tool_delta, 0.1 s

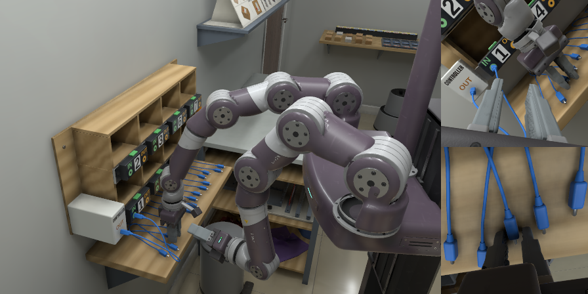R -123 889 1000, 1 100 0, 32 0 95, 21. L -45 757 869, -80 8 60, 40 81 42, 30. Base. Camera 902, 2 48 88, 100 -3 0

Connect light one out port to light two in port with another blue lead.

R498497484500500502500 L500500500
